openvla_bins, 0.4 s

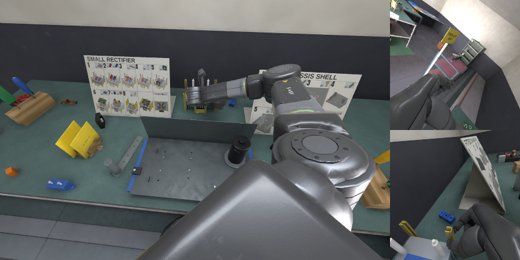R 118 -165 803, 6 -12 99, 100 7 -5, 4, tips 15 32 125, 16 56 126, 6 45 63, -10 43 56, -22 41 51. L -599 15 48, -65 -37 67, 71 -61 35, 96, tips 15 12 123, 21 -106 124, 4 -106 125, -13 -107 122, -28 -104 102. Base. Head -39 53. Camera 628, 0 -61 -79

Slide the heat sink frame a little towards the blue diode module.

127 127 126 128 128 128 43 129 120 128 127 138 128 128 129 131 128 126 130 128 128 130 128 128 128 128 128 128 255 128 128 128 128 128 128 128 128 128 128 128 128 128 128 128 128 128 128 128 128
